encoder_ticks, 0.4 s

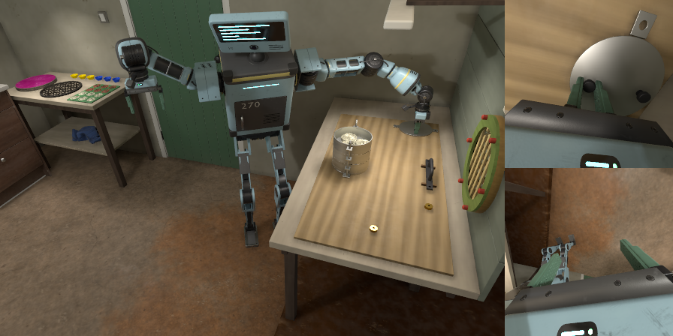R joints 23 122 17 94 124 -102 13, 379 -485 428, 0 0 -100, 0 -100 0, 110. L joints 80 96 -98 51 -57 62 6, 189 825 30, 0 -1 -100, -87 50 -1, 21. Torso joints 435. Base. Camera 1635 -206 973, -81 7 -58, 14 99 -7
2313,3439,2246,3123,3463,888,2199,110,2953,3144,931,2625,1395,2751,2114,21,435,0,0,2048

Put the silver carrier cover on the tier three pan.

2316,3439,2246,3121,3463,885,2198,110,3001,3217,1007,2737,1275,2815,2173,0,434,0,0,2048
